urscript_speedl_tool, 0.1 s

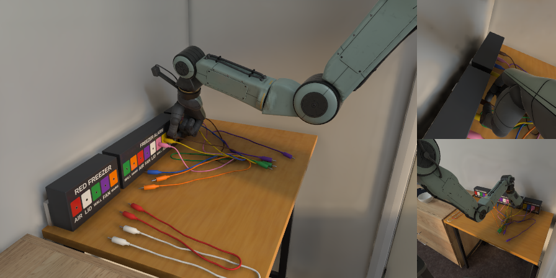R -102 451 987, -38 89 -23, 41 39 82, 0, tips 21 44 128, 25 67 131, 8 54 76, -13 51 67. Camera 494, 0 41 91, 100 0 0

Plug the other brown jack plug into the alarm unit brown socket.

speedl(in_tool([0.000, 0.000, 0.000, 0.00, 0.00, 0.00]), a=5)
rq_move(255)
set_thumb([0.000, 0.000, 0.000])
set_index([0.000, 0.000, 0.000])
set_middle([0.000, 0.000, 0.000])
set_ring([0.000, 0.000, 0.000])
